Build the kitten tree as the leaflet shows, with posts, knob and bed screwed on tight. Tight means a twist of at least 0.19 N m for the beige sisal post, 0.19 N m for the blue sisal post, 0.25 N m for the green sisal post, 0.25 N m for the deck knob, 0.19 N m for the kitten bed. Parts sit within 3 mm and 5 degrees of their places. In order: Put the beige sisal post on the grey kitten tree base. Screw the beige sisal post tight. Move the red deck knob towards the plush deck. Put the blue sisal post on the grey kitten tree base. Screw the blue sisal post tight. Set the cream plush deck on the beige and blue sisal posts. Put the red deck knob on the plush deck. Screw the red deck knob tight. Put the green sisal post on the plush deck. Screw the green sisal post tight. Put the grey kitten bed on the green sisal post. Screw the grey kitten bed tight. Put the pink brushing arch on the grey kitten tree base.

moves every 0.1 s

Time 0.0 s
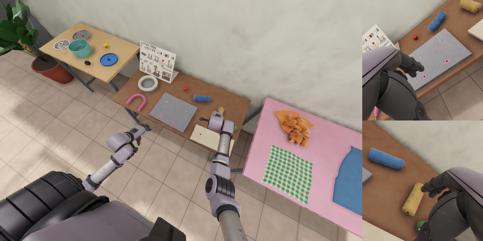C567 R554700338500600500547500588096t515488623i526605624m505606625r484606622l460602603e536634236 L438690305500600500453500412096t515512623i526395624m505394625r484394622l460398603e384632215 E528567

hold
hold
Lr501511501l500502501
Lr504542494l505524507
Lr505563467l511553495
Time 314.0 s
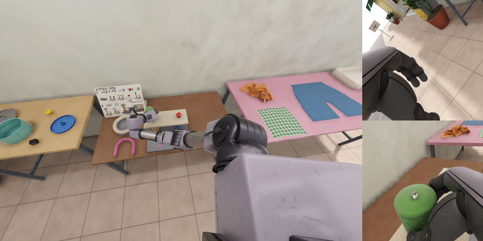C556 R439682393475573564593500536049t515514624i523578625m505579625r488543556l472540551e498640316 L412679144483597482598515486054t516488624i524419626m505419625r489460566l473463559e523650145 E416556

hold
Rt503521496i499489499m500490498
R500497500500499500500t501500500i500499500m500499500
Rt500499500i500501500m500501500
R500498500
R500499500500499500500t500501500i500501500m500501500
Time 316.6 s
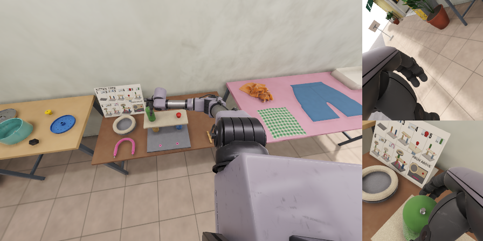C556 R439675393476592467453519586079t515499624i525594626m505594625r489540566l473538559e539618356 L412679144483597483598515486054t516488624i524419626m505419625r489460566l473463559e523649145 E416556

R496497502501455489500
R495499500504454489500
R495500498506454490500
R496501497507454491500
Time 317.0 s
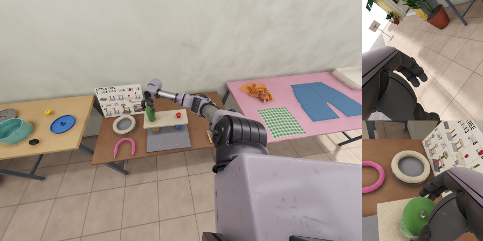C556 R439675393514594469413527541079t515499624i525594626m505594625r489540566l473538559e522618355 L412679144483597482598515486054t516488624i524419626m505419625r489460566l473463559e523650145 E416556

R497502497508455492500
R498502496509454494500
R498502496509453496500
R500502497506454498500
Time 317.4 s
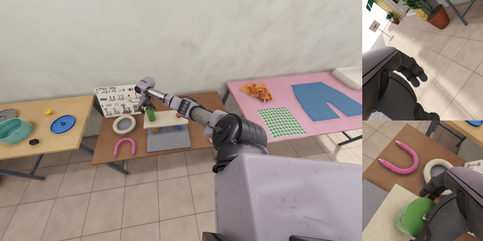C556 R438676393534594497407533482079t515499624i525594626m505594625r489540566l473538559e506619349 L412679144483597482598515486054t516488624i524419626m505419625r489460566l473463559e523650145 E416556

R501501497503454499500
R501500498501453500500
R501500498500453500500
R502499498500454500500
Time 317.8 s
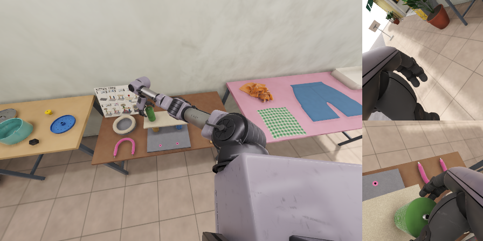C556 R439676393527594522440534427079t515499624i525594626m505594625r489540566l473538559e494615346 L412679144483597482598515486054t516488624i524419626m505419625r489460566l473463559e523650145 E416556

R503500498500454500500
R503500498500453499500
R503500499501453499500
R502500500501455500500
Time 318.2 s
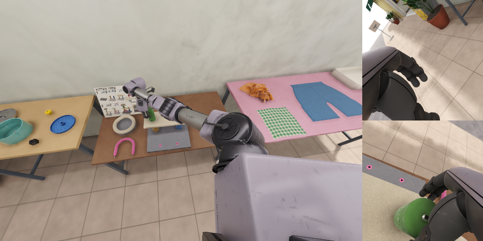C556 R439676393506594534501534406079t515499624i525594626m505594625r489540566l473538559e486611342 L412679144483597482598515486054t516488624i524419626m505419625r489460566l473463559e523650145 E416556

R504500500500458500500
R503500500500462499500
R502501500500469499500
R501500500500482500500
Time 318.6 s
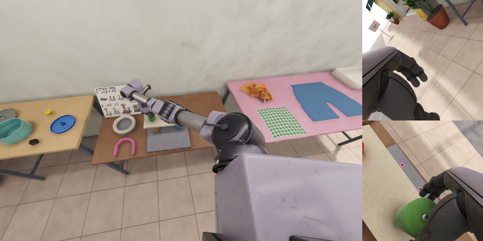C556 R439676393488594532550534421079t515499624i525594626m505594625r489540566l473538559e485614340 L412679144483597482598515486054t516488624i524419626m505419625r489460566l473463559e523650145 E416556

hold
R500500501501499500500
hold
hold
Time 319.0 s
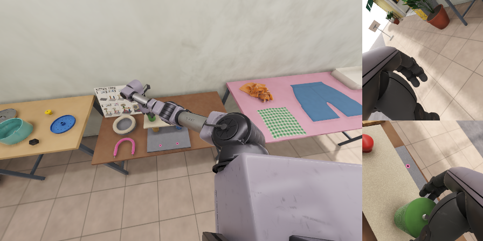C556 R439676393486594532555534424079t515499624i525594626m505594625r489540566l473538559e486615339 L412679144483597482598515486054t516488624i524419626m505419625r489460566l473463559e523650145 E416556

Rt500502500m500498500
R500500500500501500500t500505500i500497500m500495500
Rt500505500
Rt500505500i500497500m500495500
R500500500500501500500t500505500i500497500m500495500
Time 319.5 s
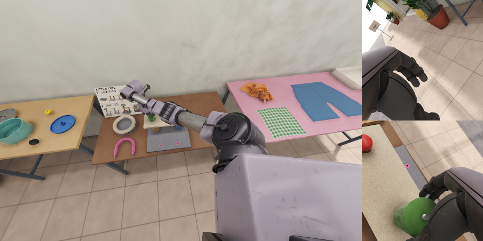C556 R439676393486594532554534423070t515505624i525591626m505588625r489540566l473538559e486615339 L412679144483597482598515486054t516488624i524419626m505419625r489460566l473463559e523649145 E416556

Rt500505500i500497500m500495500
R500500500500501500500t500505500i500497500m500495500
Rt500505500i500497500m500495500
R500500500500501500500t500499500i500497500m500495500
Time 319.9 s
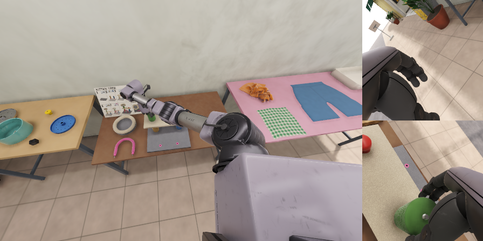C556 R439676393486594532553534423061t515509624i524587626m505583626r489540566l473538559e486615339 L412679144483597482598515486054t516488624i524419626m505419625r489460566l473463559e523650145 E416556

R500500500500502500500t500499500i500497500m500500499
R500500500500503500500i500496500
R500500500500505500500m500501500
R499500500500510500500i500496499
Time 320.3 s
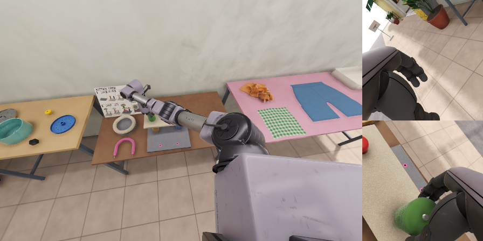C556 R439676393488594533550534420060t515508624i524583626m505583625r489540566l473538559e485615340 L412679144483597482598515486054t516488624i524419626m505419625r489460566l473463559e523650145 E416556

R499500500500517500500i500496499
R498500500500529500500i500499500
R497500500500540500500t501509500i500498500m500496499
R497499500500549500500t501517499i500494500m500493499r500500497l500500498
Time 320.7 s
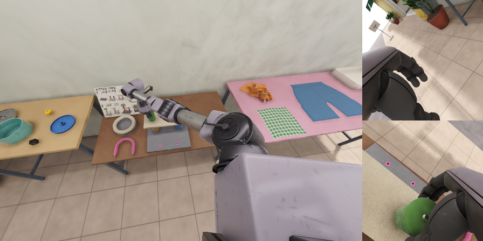C556 R439676393502594535515534407059t515509624i524582625m505583625r489540566l473538559e484611341 L412679144483597482598515486054t516488624i524419626m505419625r489460566l473463559e523649145 E416556

R496499501500556500500t501521498i499489499m500489498
R496500502500557500500r500500497l500500497
R496500502501557501500t502520498i499488499m500488498r500500497
R497500503501558501500l500500498
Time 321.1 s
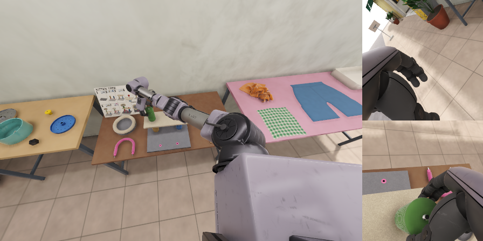C556 R439676393528594522441535427055t514511624i524581625m505582625r489540562l473538556e493614346 L412679144483597483598515486054t516488624i524419626m505419625r489460566l473463559e523649145 E416556

R498500503501559500500r500500497l500500498
R499500504501559500500r500501497l500500498
R500500504501558500500
R500500504500558499500r500501498l500501498
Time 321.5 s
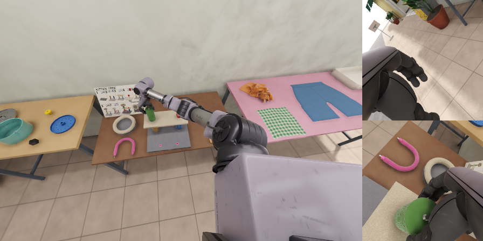C556 R438676393534594494406534498055t514511624i524581625m505582625r488541558l473538554e508620349 L412679144483597483598515486054t516488624i524419626m505419625r489460566l473463559e523649145 E416556

R501500503500559499500
R502499503500559499500
R503499503500559499500t503521498r500501499l500501499
R503500502500559499500
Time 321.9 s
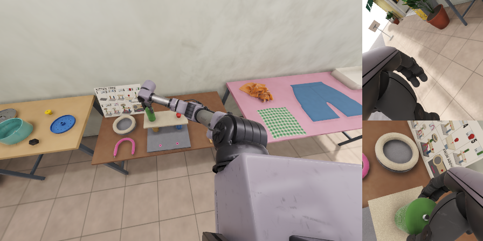C556 R438676394517594469437534570055t514511624i524581625m505582625r488542557l473539552e516624349 L412679144483597482598515486054t516488624i524419626m505419625r489460566l473463559e523649145 E416556

R503500501500559499500
R503500500499558499500
R504500500499559499500
R503500499499559498500
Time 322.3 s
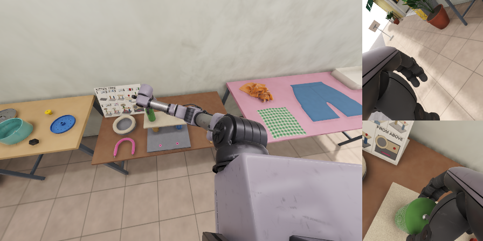C556 R439676394487594468512534593055t514511624i524581625m505582625r488543556l472539552e514628345 L412679144483597482598515486054t516488624i524419626m505419625r489460566l473463559e523650145 E416556

R503499498498559498500
R502499497499558499500
R502499497499557499500
R501499497499548500500
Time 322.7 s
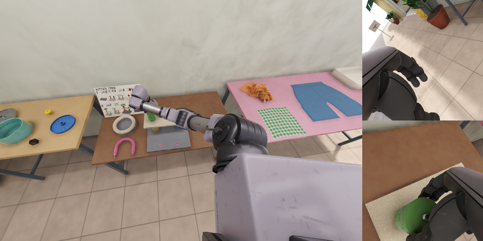C556 R439676394468594488578534553055t514511624i524581625m505582625r488543556l472539552e503628339 L412679144483597482598515486054t516488624i524419626m505419625r489460566l473463559e523650145 E416556

R500499497499536500500
R500499498499519500500t504520498l500501499
R500499500498506500500
R500499500
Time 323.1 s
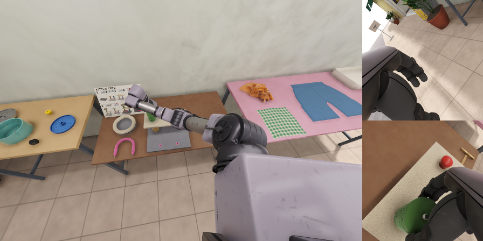C556 R439676393466594498591534523055t516511625i524581625m505582625r488543556l472540551e498626338 L412679144483597482598515486054t516488624i524419626m505419625r489460566l473463559e523650145 E416556

hold
Rt501520498
R500499500500500501500
Rt500510499i499494499m500494499
R500499500500499501500t501500500i500499500m500499500
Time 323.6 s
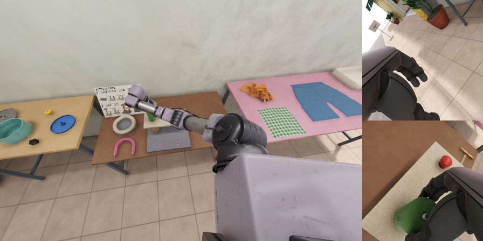C556 R439676393466594498591533523055t516511625i524582625m505582625r488543556l472540551e498626338 L412679144483597482598515486054t516488624i524419626m505419625r489460566l473463559e523650145 E416556

R500499501500498501500t500499500i500501500m500501500
R500499501500497501500
R499500501500494501500t499500500i500501500m500501500
R500500501499489500500t500499500i500501500m500501500
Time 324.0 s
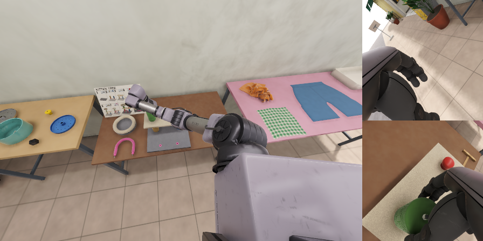C556 R439676393465594497590534528059t516509625i524583625m505584626r488543556l472540551e499627338 L412679144483597482598515486054t516488624i524419626m505419625r489460566l473463559e523650145 E416556

R500500501499478500500t500495500i500505500m500505500
R499500502500466500500t499494500i501506500m500506500r500498505l500499504
R499501503500456501500t499496500m500504500r500498506l501497505
R498501503500448501500t499499500r500498506l501498506
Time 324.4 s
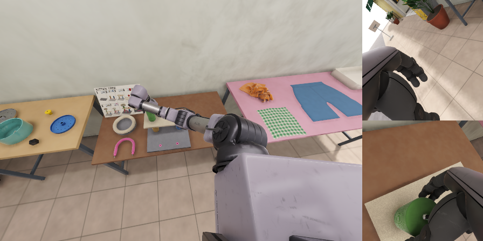C556 R439676394471594481567534565070t516504625i524589625m505589626r489541560l473539554e505628340 L412679144483597482598515486054t516488624i524419626m505419625r489460566l473463559e523649145 E416556

R497500502500443500500r500499505l500499504
R496500501500442500500l500500503
R496500501500441501500r500500502l500500502
R496500501499441501500
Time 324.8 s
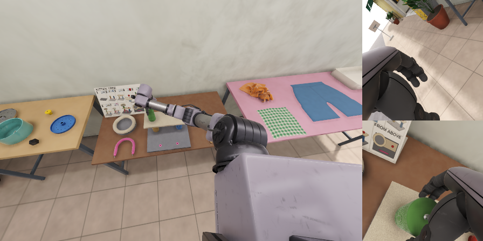C556 R439676394496594465494535594070t515504625i524590625m505589626r489540565l473538559e514627345 L412679144483597483598515486054t516488624i524419626m505419625r489460566l473463559e523649145 E416556

R496499500499442501500
R496499499500441501500r500500501
R497500498500441501500
R498500497499443501500
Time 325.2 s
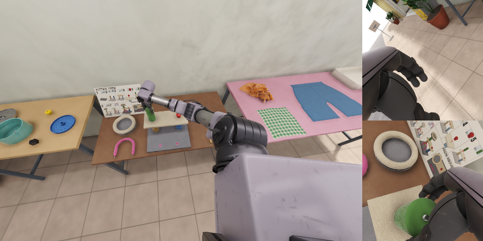C556 R438676393524593474425535556070t515504625i524590625m505589626r489540566l473538559e514623349 L412679144483597482598515486054t516488624i524419626m505419625r489460566l473463559e523649145 E416556

R498499497500441501500
R499499497500441500500
R500500496500442500500
R500500496500442500500
